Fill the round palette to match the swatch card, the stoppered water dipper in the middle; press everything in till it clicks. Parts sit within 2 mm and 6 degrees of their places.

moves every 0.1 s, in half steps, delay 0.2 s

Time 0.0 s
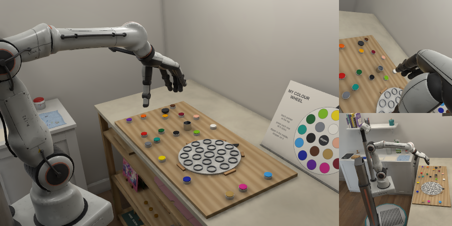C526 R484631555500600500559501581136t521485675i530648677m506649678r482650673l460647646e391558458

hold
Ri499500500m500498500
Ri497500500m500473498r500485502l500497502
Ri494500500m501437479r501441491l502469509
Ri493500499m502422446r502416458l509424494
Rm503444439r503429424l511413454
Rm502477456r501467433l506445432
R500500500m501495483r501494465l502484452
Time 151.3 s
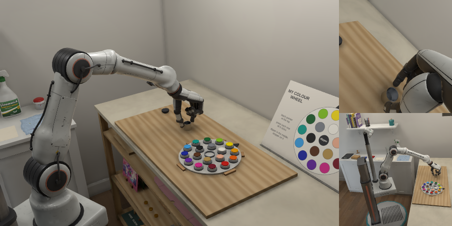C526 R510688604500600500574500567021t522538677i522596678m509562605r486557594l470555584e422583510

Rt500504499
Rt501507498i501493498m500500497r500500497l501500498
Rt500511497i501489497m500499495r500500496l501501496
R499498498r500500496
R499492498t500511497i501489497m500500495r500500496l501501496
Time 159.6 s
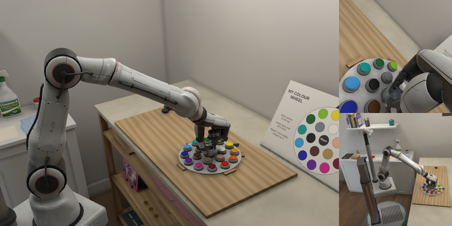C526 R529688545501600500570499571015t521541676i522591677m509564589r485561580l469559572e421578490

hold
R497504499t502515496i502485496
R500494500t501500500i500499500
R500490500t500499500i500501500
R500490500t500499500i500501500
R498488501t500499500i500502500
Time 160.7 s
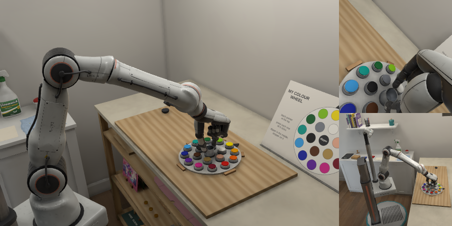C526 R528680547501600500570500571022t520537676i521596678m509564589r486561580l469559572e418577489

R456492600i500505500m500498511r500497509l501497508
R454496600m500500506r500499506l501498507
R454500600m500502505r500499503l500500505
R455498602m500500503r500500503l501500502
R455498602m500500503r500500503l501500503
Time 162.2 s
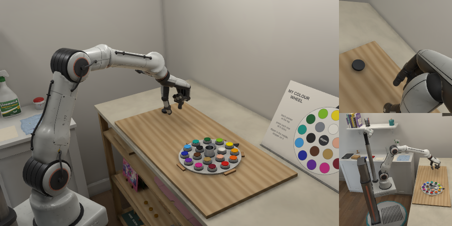C526 R493678631500600499570501571029t521532676i521602678m509562605r486557593l469556584e419585519

R457506595
R466520575
R474530557
R488530526
R496522506
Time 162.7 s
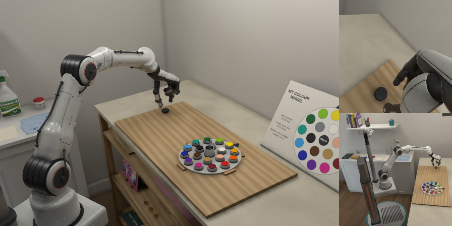C526 R485683651500600498570501571029t521532676i522602678m509562605r486557593l469556584e420596534

R501510497
hold
hold
hold
hold
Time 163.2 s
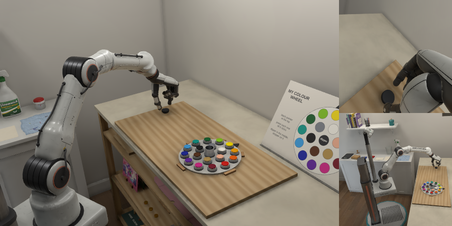C526 R484686653500600500570500572029t521532676i522602678m509562605r486557593l469556584e420596535

hold
R502498495
hold
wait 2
R501512497
R501528497t500502500i500498500
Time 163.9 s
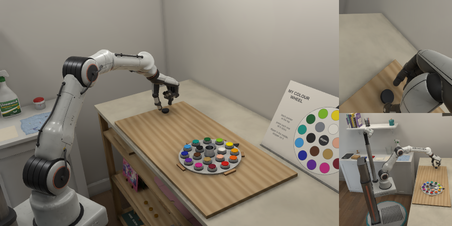C526 R484686652500600500570500572029t521532676i522602678m509562605r486557593l469556584e420596535

R501530497t500507500i500492500
R499520498t501500500i500499500
R499508498t500504499i500496499m500500499r500500499l501500499
Rt500500501i500498500m499500500r500500501l501500500
Rt500503500i500496500
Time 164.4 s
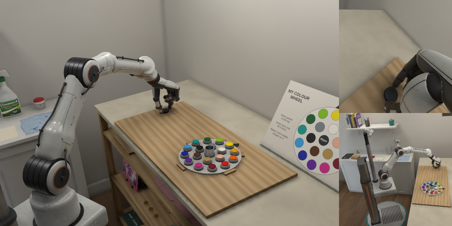C526 R484692652500600500570500572024t521535676i522598678m509562605r486557593l469556584e421598536

Rt500502501m500500501r500500501
Rt500505500i500496500
R499496498t499500500i499500500
R499490498t500503499i500496499m500500499r500500499l500500499
R501480497t501507498i501492498m500500495r500500496l500500496
R502460493t501510498i501491498l501500496
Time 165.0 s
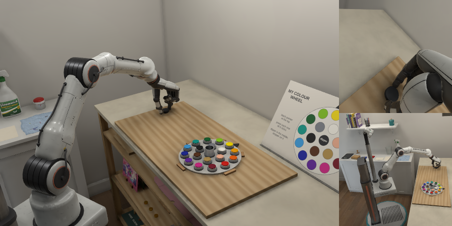C526 R484692652500600500570500572020t521537677i521596678m509562605r486557594l470556584e421597536

R506444483m500500495r500500496l501501496
R518440457500502500500t501510498i501491498m500500495r500500496l501501496
R530446427500504500500r500500496
R540468406500504500500m500500496r500501496l500501497
R542488401501504502500m500500496r500501496l500501497
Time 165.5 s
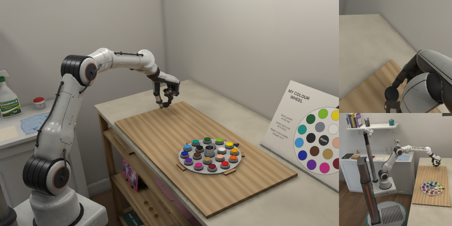C526 R488679643501600500571500570018t522539676i522594678m509562597r486557587l470557578e419590528

R543500398499504503500
R543498398498504501500m500500496r500501496l500501497
R543498398498504501500
R544498396498504501500m500501497r499501497l500501498
R543500397498504501500
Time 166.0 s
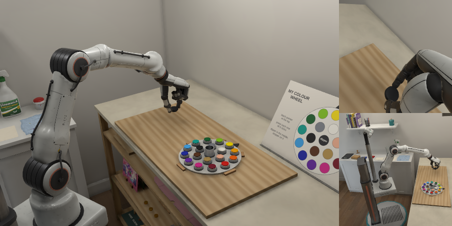C526 R500677616500600501573499568018t522539676i522594678m509562591r486558582l469558574e417582512

R541500399497504499500t500509498m500502498r499502499l500501499
R543498398497504499500
R542498401498504501500
R544498400498504501500r500502499
R542498401498504501500
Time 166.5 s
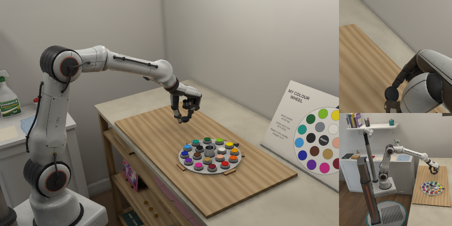C526 R510677591500600501576499565019t521539676i522594678m509564589r485560580l469560572e415577499

R543498397498504501500
R541500399497504499500
R542498401497504499500
R540500402498504501500
R536498414498504501500
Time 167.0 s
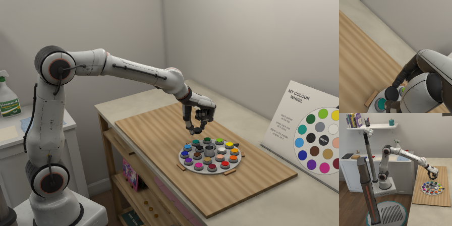C526 R522677563500600501578499563019t521539676i522594678m509564589r486561579l469560572e414576492

R529500429
R518502457497502499500
R508506480
R502504493
hold
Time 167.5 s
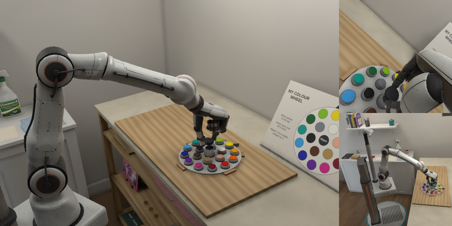C526 R530678545500600500579500561019t521539676i522594678m509564589r486561579l469560572e415576489

hold
hold
hold
R498498501
R496498501
hold
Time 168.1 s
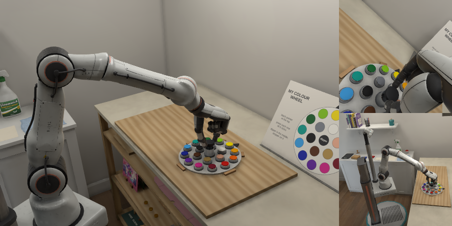C526 R530678545500600500579500561019t521539676i522594678m509564589r486561579l469560572e416576489

hold
hold
R497508499t501515496i502485496m500499501r500500501l501499501
R497518499t502521494i503479494
R497520499t502521494r499500500
R497514499i503478494r500500499
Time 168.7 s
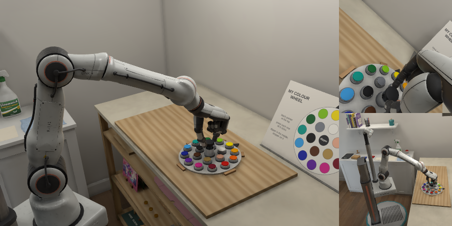C526 R529680545500600500579500561018t521539676i522594678m509564589r486561580l469559573e416576489

R497506499m500501499l500501499
hold
hold
R497512499
R497520499
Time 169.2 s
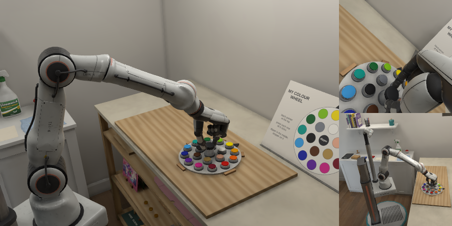C526 R529682545500600500580500561018t521540676i521594678m509564589r486561580l469560572e416576489

R496524500
R496528500
R496528500
hold
hold
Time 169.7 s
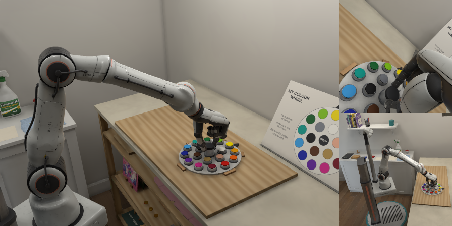C526 R529684545501600500579499561018t521540676i521593678m509564589r486561580l469560572e417576489

R496508500t501516496i502484496
R497496499t501505499i501495499
R498494501t500499500i500501500
R497492499t500499500
R497490499t500498500i500501500
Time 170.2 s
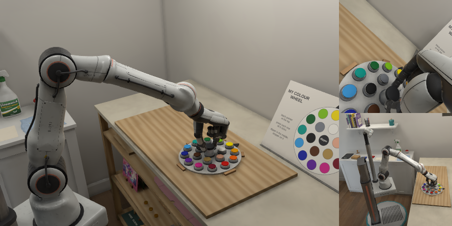C526 R529684545500600500579500561021t521538676i521595678m509564589r486561580l469560572e417576489

R500484500t500498500i500501500
R500466500t500497500i500502500
R497446499t500498500m500500501r500500501l500500501
R495420498t500493500i500507500m500499507r500498506l500499502
R492402495t501487501i500512500m500499508r500498505l501497507
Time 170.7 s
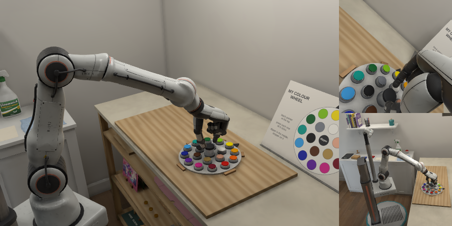C526 R529674545500600500579500561025t521535676i521598678m509564589r486561580l468560573e414576488

R481394490t501484501i500515500m499500508r500497509l502495507
R468398484i500511500m499500508l501498507
R450430476m500499507r500499507
R437466468m500498506r500500503l500501504
R443490472r500500503
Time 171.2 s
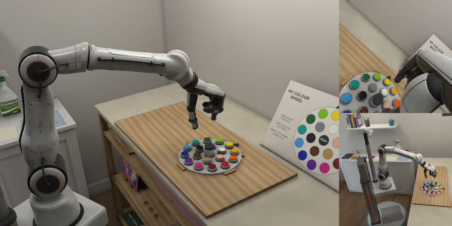C526 R522652542501600500580499561048t521519677i521614678m509563602r486557591l469556581e401573484

R461498481
R479502491l501499501
hold
hold
hold
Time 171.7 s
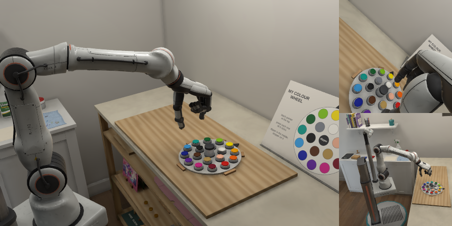C526 R513650537501600500580499561049t521518677i521614678m509561605r486557593l470555584e392573481

hold
hold
hold
hold
hold
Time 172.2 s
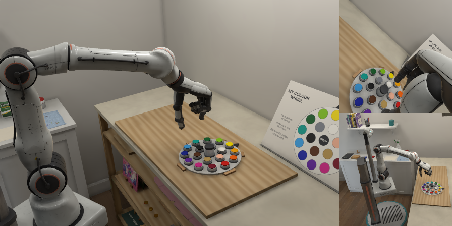C526 R513651537500600500579500561049t521518677i521614678m509561605r486557593l470555585e393573481

hold
hold
hold
hold
hold
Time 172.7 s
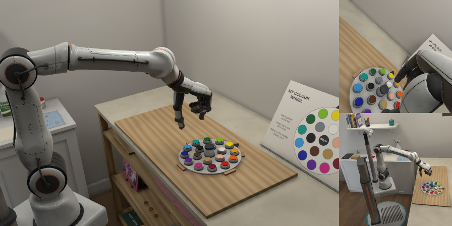C526 R513651537500600500579500561049t521518677i521614678m509561605r486557593l470555585e393573481

done
